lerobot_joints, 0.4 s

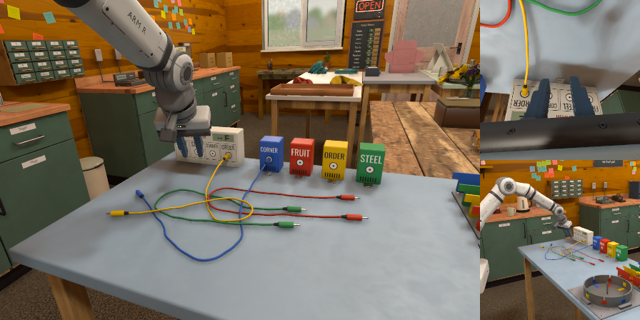R joints -23 40 83 13 29 -23, 718 307 82, 40 29 -87, -59 81 0, 26. Torso joints 383. Camera 290 -189 312, 72 59 -37, 62 -78 -4
{"j1.pos": -23.1, "j2.pos": 40.2, "j3.pos": 82.7, "j4.pos": 13.2, "j5.pos": 28.7, "j6.pos": -23.3, "grip.pos": 23, "t1.pos": 382.8}

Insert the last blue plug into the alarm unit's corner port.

{"j1.pos": -24.2, "j2.pos": 36.4, "j3.pos": 90.2, "j4.pos": 29.0, "j5.pos": 30.2, "j6.pos": -52.4, "grip.pos": 23, "t1.pos": 382.9}
